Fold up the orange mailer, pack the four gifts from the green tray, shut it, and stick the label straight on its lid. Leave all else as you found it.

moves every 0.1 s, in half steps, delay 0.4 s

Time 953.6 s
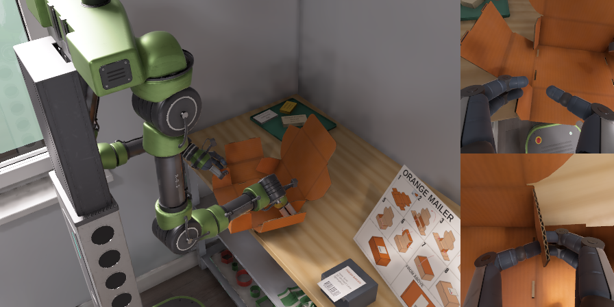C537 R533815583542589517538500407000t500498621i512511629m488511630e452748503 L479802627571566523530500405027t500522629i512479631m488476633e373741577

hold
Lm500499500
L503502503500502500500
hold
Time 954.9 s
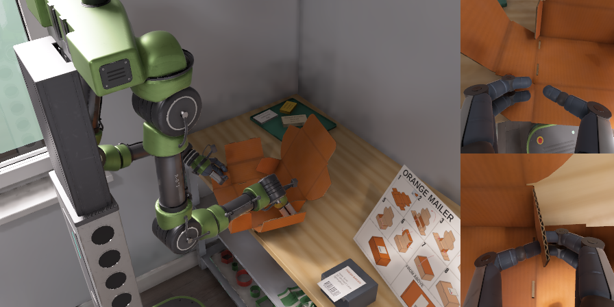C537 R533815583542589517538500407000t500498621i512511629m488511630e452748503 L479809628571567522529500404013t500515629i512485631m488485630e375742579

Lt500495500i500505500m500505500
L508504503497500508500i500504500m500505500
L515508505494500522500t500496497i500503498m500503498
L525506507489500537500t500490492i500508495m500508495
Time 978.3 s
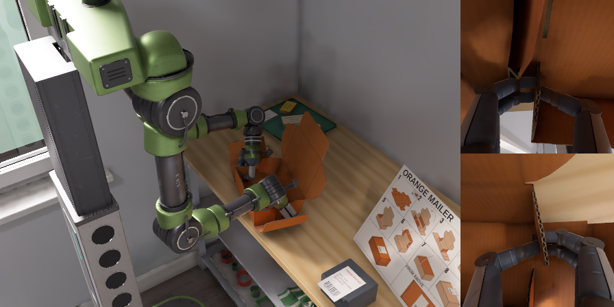C537 R533816583542589517538500407000t500498622i512511629m488511631e452748503 L496818634475597494527501404000t500506626i512492631m488491629e431742618

R488520513503518497500
R487524512504514494500
R488530507505506491500
R486534503504502490500
R487534499506500487500
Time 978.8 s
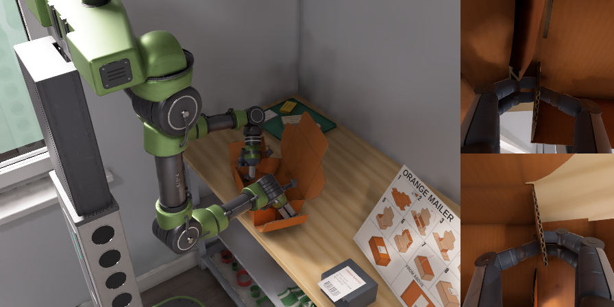C537 R532816584545588514531499405000t500498623i512511629m488511631e451748502 L496818635475597494527501404000t500506626i512492631m488491629e431742618

R489532500504500490500
R494526500504498494500
R496520501
hold
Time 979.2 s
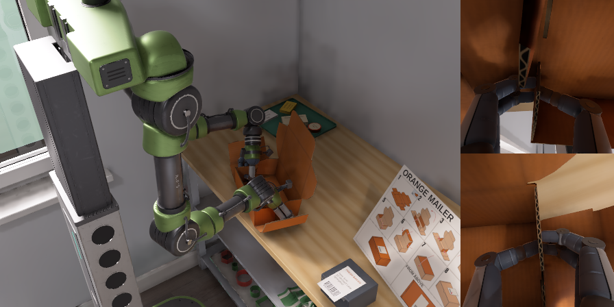C537 R530818585552584514526499404000t500498623i512512630m488511632e450748499 L496818634475597494527501404000t500506626i512492631m488491629e431742618

hold
hold
R506516504500490504500 L503510490499492498500
R516516507500484504500 L500510483499484498500
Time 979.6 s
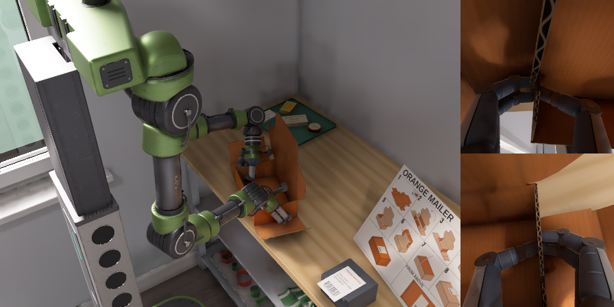C537 R530819585557581515526500403000t500498623i512512630m488511632e449748498 L496818635475597494527501404000t500506626i512492631m488491629e431742618

R523516508500478504500 L497510475497478499500
R527516509500474504500 L493510473497474499500t500486491m500517491
R525516507500474504500 L488510470497474499500
R525516509501474504500 L488510470499474498500
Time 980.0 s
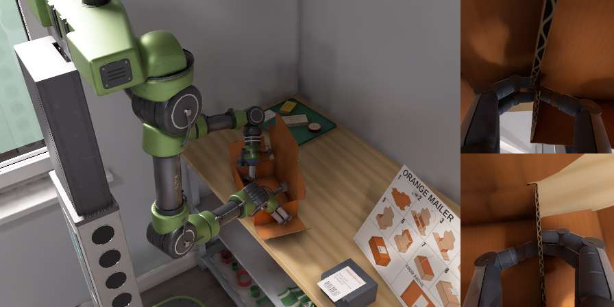C537 R530819585557581517529499404000t500498623i512512630m488511632e449748498 L496818634475597493530501405000t500505626i512492631m488490629e430743617

R525516509501474504500 L488510470499474498500
R523516508500474504500 L491510471499476498500
R516514507500480504500 L493510477497482499500
hold
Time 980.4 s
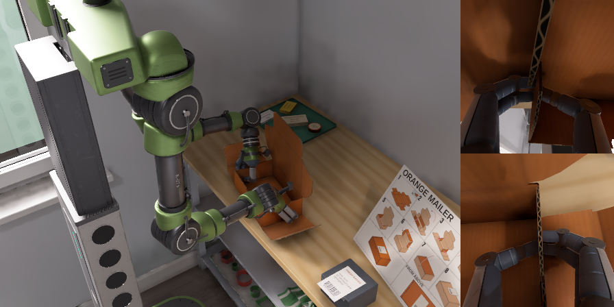C537 R535819586554581524542499409000t500498623i512512630m488511632e452748502 L495818630477597490543501410000t500505626i512491631m488489630e425745614

hold
hold
R498514501
hold
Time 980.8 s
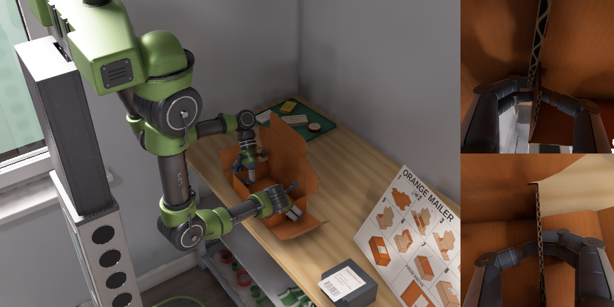C537 R538819587550581529551499414000t500497623i512512630m488511632e455749505 L493818627478597487551500414000t500505626i512491631m488489630e421746612

R498516501506498500500
R496518501512496493500
R496518501516496491500
hold
R496518501
hold
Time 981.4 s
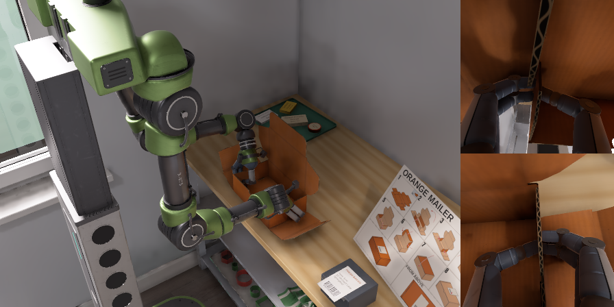C537 R538819588551580531552500414000t500497623i512512630m488511632e454749505 L493818627478597487552500414000t500505626i512491631m488489630e421746612

hold
R496520501509496494500 L502514499500500500500
R496522501511496489500 L504518500500502500500
R496524501
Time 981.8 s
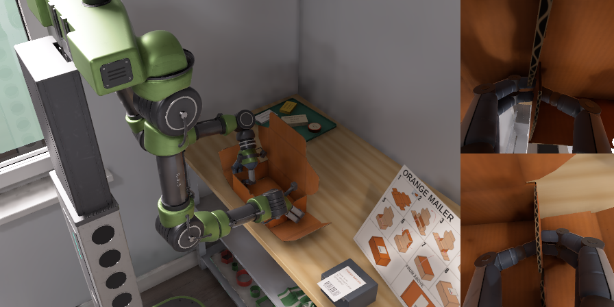C537 R538819588553577534552502415000t500497624i512512631m488512632e453749504 L493818627478597487552500414000t500505626i512491631m488490630e421746612

L504518500
Lt500486490m500517492
R494524502508496493500 L504518500
hold
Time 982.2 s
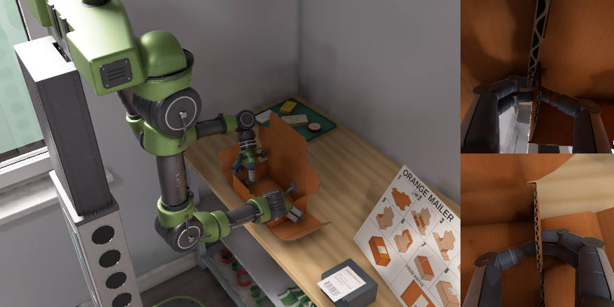C537 R539819588555576536552503415000t500497624i512512631m488512632e453748504 L493818627477597488551501414000t500505626i512491630m488490629e422746612

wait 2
L503510501t500493496i500508496m500509497
L501502502t500500501i500501500m500501500
R494524500 L501500502499498498500t500502500i500499500m500499500
L501492502501498493500t500503500i500497500m500497500
R494524500 L501462504510500481500t500503499i500496499m500496500
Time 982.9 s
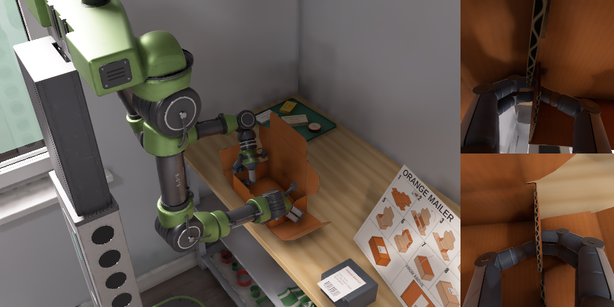C537 R539819588555576535552502414000t500497624i512512631m488511632e453749504 L494818627477597488550501414000t500505625i512491630m488490629e422746612

L500428506516500470500t500509500i500492499m500492500
L496406510521500461500t500520502i500484500m500484501
L495402519521500457500t500528502i500481500m500482502
L494414550516502453500t500519503m500487501
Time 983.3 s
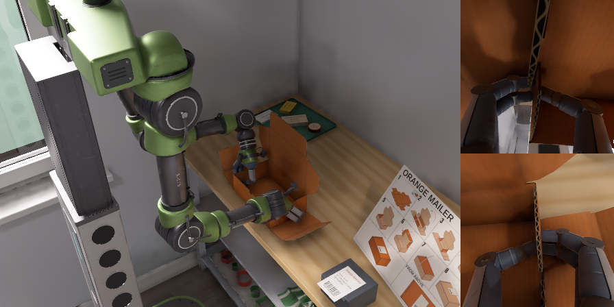C537 R539819588555576535552502415000t500497624i512512631m488511632e453749504 L494816627482598489551500414003t500508626i512489631m488487630e419747611

L492428581509504447500t500509501m500493500
L489442608503506443500i500497500
L488452621500508442500t500499500
L483468623496508448500
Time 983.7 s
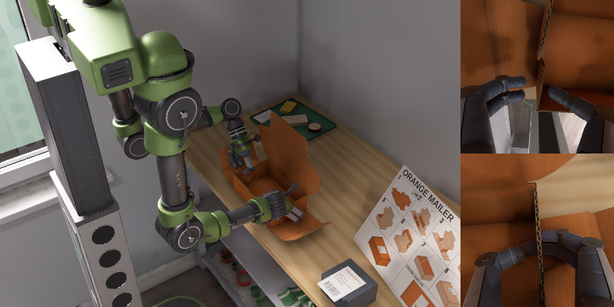C537 R539819588555576535552502415000t500497624i512512631m488511632e453749504 L494800631506600501550498414044t500533629i512471630m488471631e406749605

L476486622493508455500
L463510616487510467500
L456526604482510477500
L464526572487508488500
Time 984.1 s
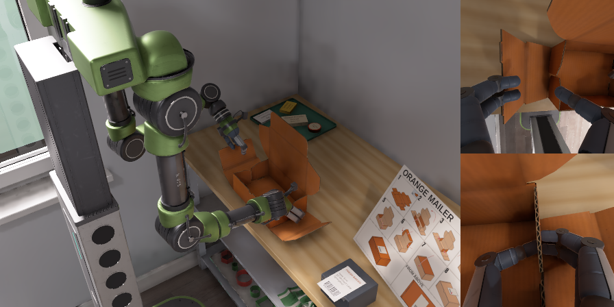C537 R539819588555576535552502415000t500497624i512512631m488511632e453749504 L492791650538592500543482412048t500533629i512468630m488468631e403749604

L481516538491504495500
hold
hold
hold
